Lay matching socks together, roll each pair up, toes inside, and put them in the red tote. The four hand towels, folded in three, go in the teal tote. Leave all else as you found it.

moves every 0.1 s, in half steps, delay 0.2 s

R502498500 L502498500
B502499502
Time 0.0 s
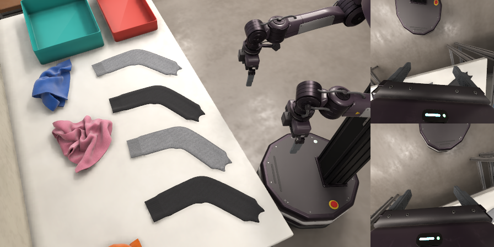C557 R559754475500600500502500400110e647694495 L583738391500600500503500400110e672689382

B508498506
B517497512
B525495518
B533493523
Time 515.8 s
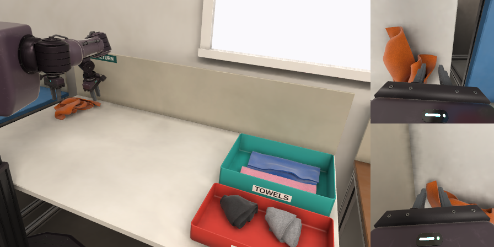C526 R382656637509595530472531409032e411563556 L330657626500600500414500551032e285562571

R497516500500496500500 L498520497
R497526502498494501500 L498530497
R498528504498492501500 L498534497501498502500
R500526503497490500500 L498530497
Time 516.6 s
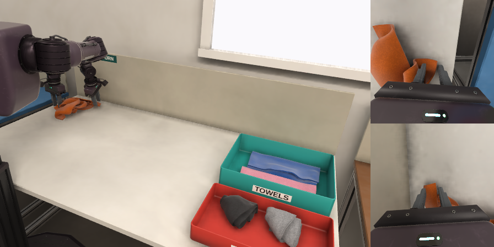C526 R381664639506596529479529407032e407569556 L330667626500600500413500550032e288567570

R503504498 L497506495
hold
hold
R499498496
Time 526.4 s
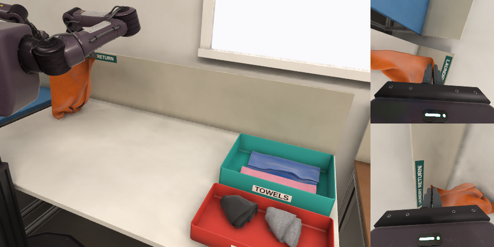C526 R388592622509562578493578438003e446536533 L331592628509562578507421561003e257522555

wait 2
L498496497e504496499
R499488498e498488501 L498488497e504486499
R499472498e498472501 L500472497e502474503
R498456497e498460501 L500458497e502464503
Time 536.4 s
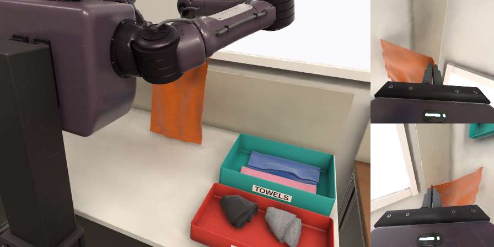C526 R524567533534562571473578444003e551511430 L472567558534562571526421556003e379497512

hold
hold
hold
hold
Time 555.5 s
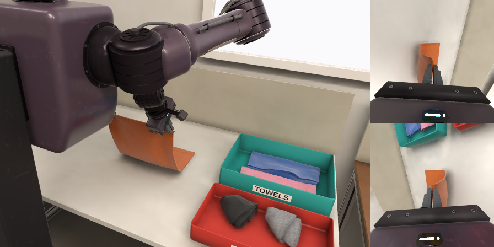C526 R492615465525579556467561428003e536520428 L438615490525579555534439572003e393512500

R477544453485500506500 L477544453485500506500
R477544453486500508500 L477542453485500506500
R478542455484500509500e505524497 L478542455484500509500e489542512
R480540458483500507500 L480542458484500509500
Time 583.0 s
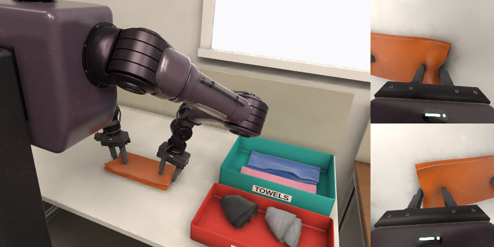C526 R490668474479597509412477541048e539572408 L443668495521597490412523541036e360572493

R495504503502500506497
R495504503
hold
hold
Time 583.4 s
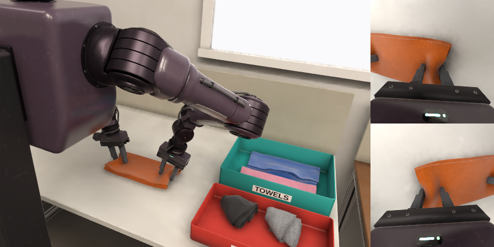C526 R489668474475596511413473540039e539572407 L443668495525596489413527540036e358572492

hold
hold
hold
R494504502502500503490 L508504497498500494490
R492504503505500507500 L512504496497500492500
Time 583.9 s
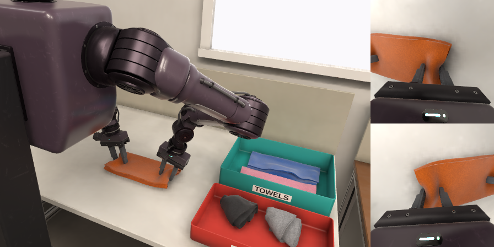C526 R489668475475596511413473540035e539572407 L443668495525596489413527540036e358572492

R494502502505500507500 L515504494496500491500
R492502503505500507500 L517504493498502490500
R496504501 L514506495497502492500
L504504499499500496497
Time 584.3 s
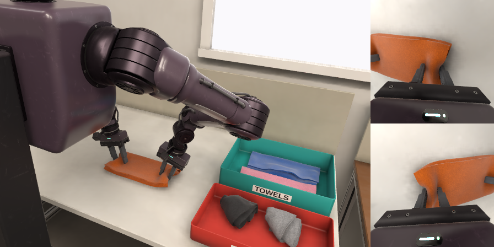C526 R488668475472595513414469540026e539572406 L444668495527595487413530539031e357572492

R496504501501500502500
hold
hold
hold
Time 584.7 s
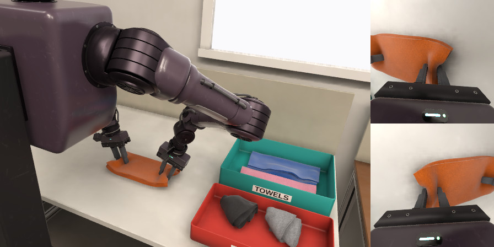C526 R488668475471595514414467539026e539572405 L445668495530594486414533540025e357573492

R497504500501500502490 L502504499499500498490
R497504500501500502490 L502504499499500498490
R496504501501500502490 L499502498500500500491
L496502498501500502491
R499504498500500500491 L494506499501500502493
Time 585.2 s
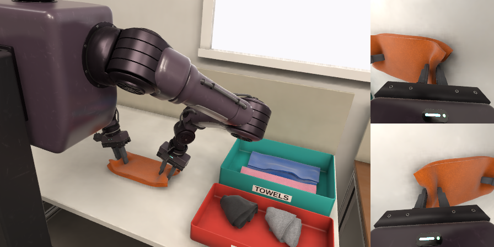C526 R488668475470594514414467539026e539572405 L446668494531594486415534540017e357573492

R500502497499500498491 L494506499501500502493
R500504497499500498491 L494506499500500503493
R503504498499502498493
R503504498500502500493
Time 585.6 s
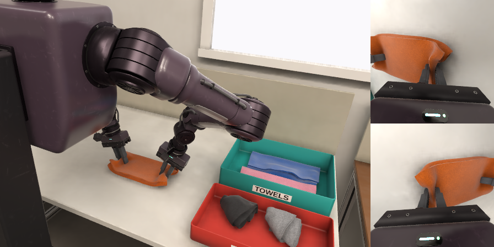C526 R487668476469594514414466539013e539573405 L446668494531594486415534540013e357573492

R502504496499500498493 L494506499501498502500
R502504496499500498500
hold
R503504498499500498494
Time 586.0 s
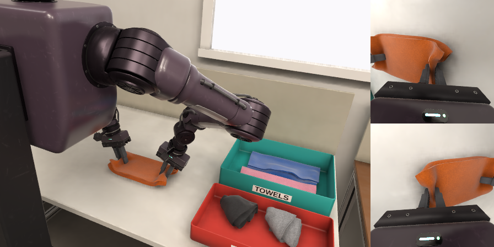C526 R487668476469594514414466539013e539573405 L446667494531594486415534540013e357573492

R503504498499500498494
R502504496499500498494
Re500496507
hold
hold
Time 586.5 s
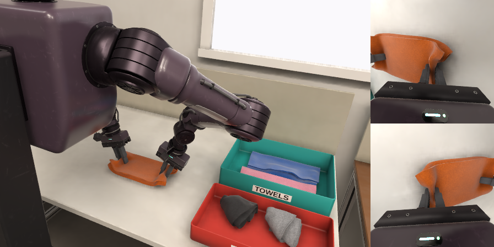C526 R487668476469594514414466539012e539573405 L446667494532594486415535540013e357573491

hold
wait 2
R503500498498502497500 L494502499
R502492496 L494494499501500504500
R502480496497500495500 L494484499502500506500
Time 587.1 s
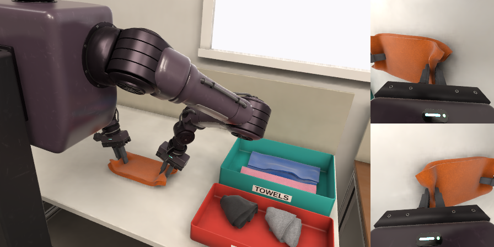C526 R487668476469594514414466539012e540572405 L446667494532594486415535540013e357573491

R503468498497500495500 L497472500503500508500
R503458498498502494500 L498462501505500507500
R506450498500502493500 L503452500506500505500e510478515
R512440499501500492500 L510442500509500506500e515474518
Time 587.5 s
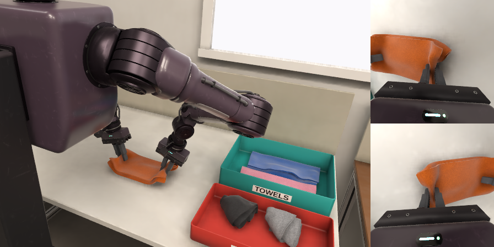C526 R487663476472595513414469540012e540571406 L446663495528595487414531540012e357572492

R519434499502500489500 L516434501509500506500
R524432500502500489500 L523432501509500506500
R528434502500500490500 L528432502509500506500
R530438501500500490500 L530438501508500504500
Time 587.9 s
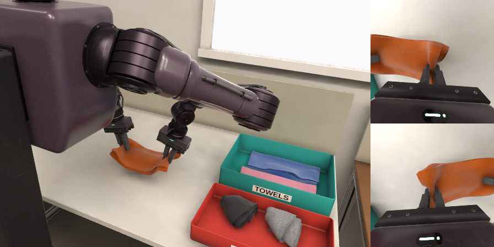C526 R490649476478597515412474540012e543566405 L449650495525597493413526541012e359567496

R533444501501500492500e511468502 L532444500506500505500
R538450502500502493500e512468499 L536450502506500505500e554462521
R546454502498500494500e509470499 L544454503505500504500e562444525
R551456503500500493500e512460496 L551456506505500504500e567446519
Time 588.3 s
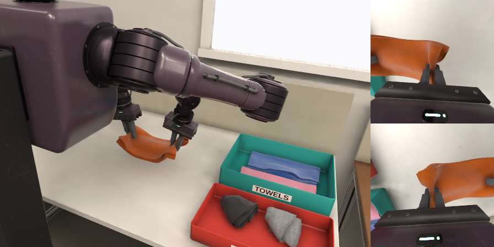C526 R497636477484597516411479540012e546559404 L456637495522598498412521542012e367563499

R552460505e512460496 L551460506505500504500e567452512
R547468504501500494500e508472497 L544468503504500502500e558458506
R533478501e504480499 L531478503504500502500e543472502
R516488501e502484503 L514488502
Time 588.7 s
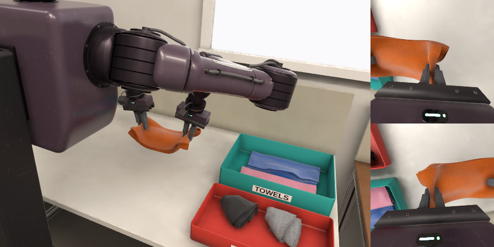C526 R510627478488598516410482540012e550550401 L469627497520598501411517543012e383549503

R503494500e499496508
hold
L496500498
R498500497
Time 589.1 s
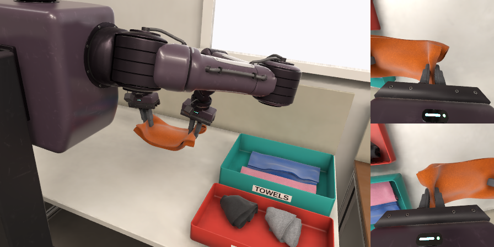C526 R512625479488598516410482540012e550548401 L471626498519598502411516543012e385548504

hold
hold
hold
B500498500
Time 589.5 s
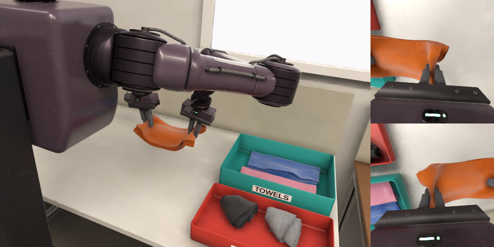C526 R512625479488598516410483540012e550548401 L471626497519598502411516543012e385548503

B501494500
B502486500
B504478500
B505470501
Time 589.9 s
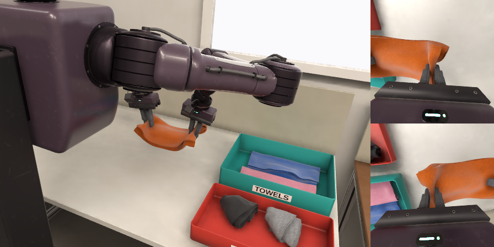C526 R513625478489598516410483540012e551548401 L472626497520598502411517543012e386548503

B506463501
B507457500
B508453500
B509448501
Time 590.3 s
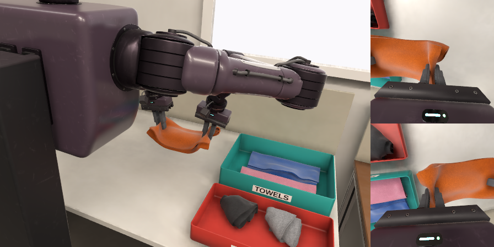C526 R527625475488598516410483540012e563548397 L486626493519598502411517543012e398548500

L497498500 B510445501
B510442501
B510441500
B510440501
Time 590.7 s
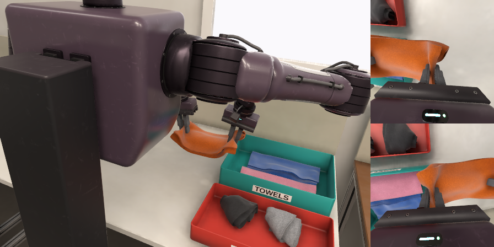C526 R550625468488598516410483540012e585548392 L509626487519598502411517543012e420548494

B510441501
B510443501
B509446500
B509449500
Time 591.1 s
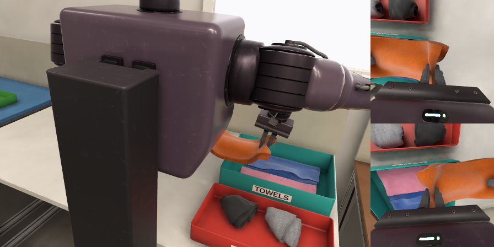C526 R579625460488598516410482539012e617548383 L538626479519598502411516543012e452548485

B508454501
B507459501
B506465500
B505472500
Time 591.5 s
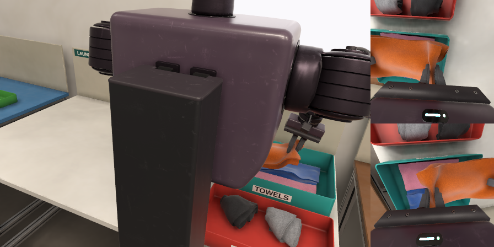C526 R599626455488598516410482539012e637548378 L558626474519598502411516543012e472548479

B503480500
B502488500
hold
hold
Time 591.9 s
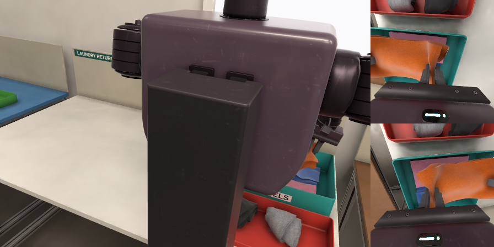C526 R608626453488598516410482539012e646548376 L567626471519598502411516543012e480548477

hold
hold
hold
hold
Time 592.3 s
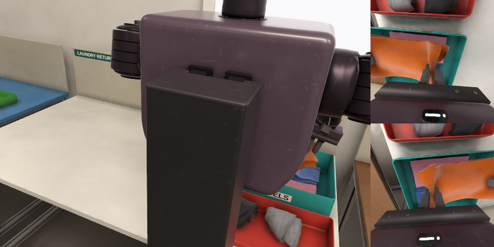C526 R608625453488598516410483539012e647548375 L566626471519598502411517543012e481548477

hold
hold
hold
R498512501 L498512501
